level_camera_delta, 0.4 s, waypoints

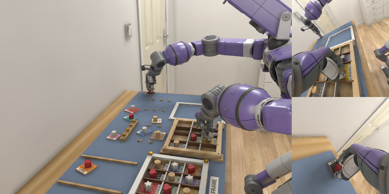R 5 494 1375, -1 100 0, -27 -1 96, 32, tips 15 23 124, 23 71 125, 6 71 125, -10 40 66. L 207 488 821, 3 100 2, 11 1 -99, 12, tips 15 -31 124, 24 -58 125, 6 -59 125, -10 -43 56. Base. Camera 531, -2 37 93, 100 5 0

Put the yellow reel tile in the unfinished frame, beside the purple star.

R500500501500499500491t500504500i500495500m500495500r500500500 L500501500500500500501t500501500i500499500m500499500r500500500 B500500500
